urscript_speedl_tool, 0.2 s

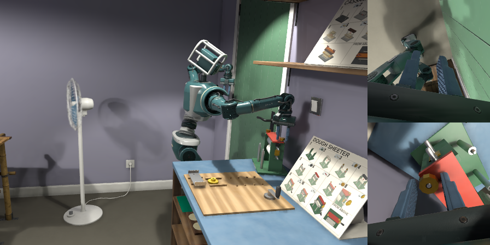R 543 423 1526, 1 100 0, -88 1 47, 36. L 364 312 2432, -1 100 0, 94 1 -34, 27. Base. Camera 630, 1 23 97, 100 -4 0

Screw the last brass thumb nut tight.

speedl(in_tool([0.000, 0.000, 0.000, 0.03, -0.01, -2.05]), a=5) # right
rq_move(171) # right
speedl(in_tool([0.000, 0.000, 0.000, 0.00, 0.00, 0.00]), a=5) # left
rq_move(194) # left
set_base([0.000, 0.000, 0.00])
